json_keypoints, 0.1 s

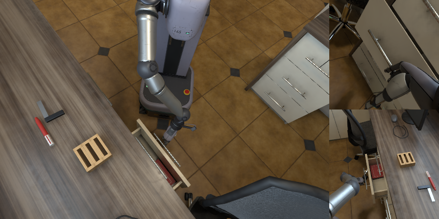R 505 30 37, -1 0 -100, 84 -54 -1, 57, tips 12 -9 104, 13 85 105, 5 36 62, -8 34 56. Camera 797 -73 1086, -41 5 -91, -11 99 11
{"arm": {"points": [505.8, 30.6, 156.7, 472.3, 51.2, 37.0, 537.6, 9.7, 36.5], "thumb": [12.3, -9.4, 103.6], "index": [12.9, 84.9, 105.2], "middle": [5.1, 36.3, 62.1], "ring": [-8.5, 34.0, 55.5]}}

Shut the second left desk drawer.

{"arm": {"points": [546.8, -11.4, 158.0, 513.2, 10.8, 38.0, 579.6, -35.5, 38.1], "thumb": [12.4, -9.5, 103.7], "index": [11.4, 91.9, 101.9], "middle": [5.1, 36.3, 62.2], "ring": [-8.5, 34.0, 55.6]}}
